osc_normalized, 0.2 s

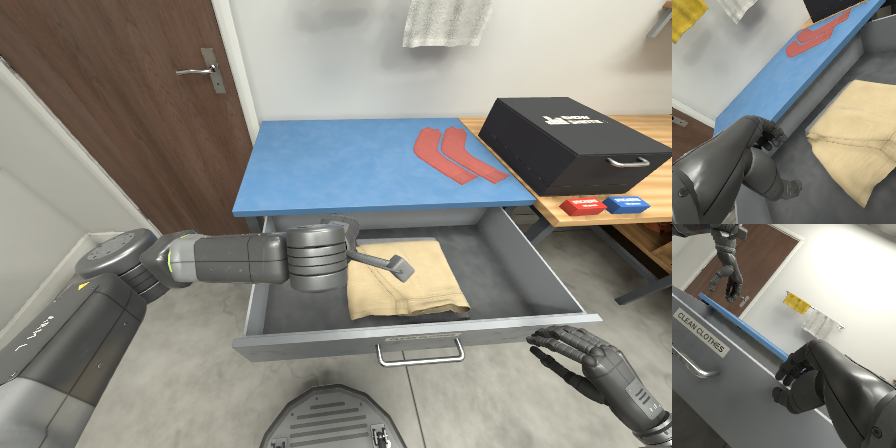R 219 -415 143, 71 25 -66, 62 22 75, 9, tips 15 32 124, 21 57 125, 4 56 125, -12 56 122, -28 67 110. L 416 -66 215, 13 -4 -99, -93 34 -14, 62, tips 15 -8 125, 21 -85 126, 4 -85 125, -12 -86 122, -28 -88 110. Base. Head -6 40. Camera 149 -12 615, 66 -8 -75, -10 -99 1

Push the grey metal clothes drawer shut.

[0.022, -0.001, -0.142, 0.023, -0.063, -0.027, 0.98, -0.003, 0.015, 0.000, 0.000, -0.019, 0.001, 0.000, -0.016, 0.000, 0.000, -0.020, 0.000, -0.001, -0.025, 0.000, 0.000, 0.000, 0.000, 0.000, 0.000, 0.000, -0.29, 0.000, 0.000, 0.000, 0.000, 0.000, 0.000, 0.000, 0.000, 0.000, 0.000, 0.000, 0.000, 0.000, 0.000, 0.000, 0.000, 0.000, 0.000, 0.000, 0.000]
